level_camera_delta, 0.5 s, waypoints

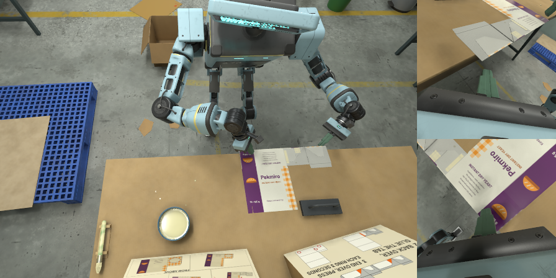R 219 886 368, 45 87 -22, -43 0 -90, 0. L 576 947 433, -61 53 -59, -70 -1 72, 0. Base. Camera 1679, 4 90 43, 100 -4 0

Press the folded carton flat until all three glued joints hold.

R500518500500500500500 L495475481500500500501
